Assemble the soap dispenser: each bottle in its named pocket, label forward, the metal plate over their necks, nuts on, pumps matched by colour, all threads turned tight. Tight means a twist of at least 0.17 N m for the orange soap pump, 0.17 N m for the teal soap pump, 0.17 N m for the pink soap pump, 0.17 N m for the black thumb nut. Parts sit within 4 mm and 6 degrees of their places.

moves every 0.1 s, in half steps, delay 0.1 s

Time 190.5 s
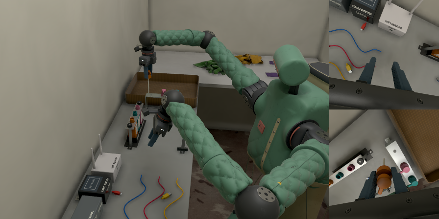C530 R478673649500600501548499588032e571644730 L485686512458591505499493600037e564657398

R469494378497434501500e425428425
R469498378497432501500e422442421
R468500380499432502500e418448414
R468498375499430502500e416454408
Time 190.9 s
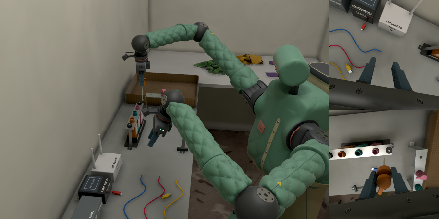C530 R470672620501600501493499600032e556627715 L485686512458591505499493600037e564657398

R468498375498432499500
R470498387498444499500
R474500399499458502500
R484498422499476502500
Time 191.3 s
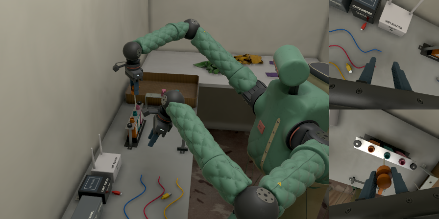C530 R462672595501600501450500587032e541617697 L485686512458591506499493600037e564657398

R488498444499490502500
R495496470
R499496487
R500496494498500499500
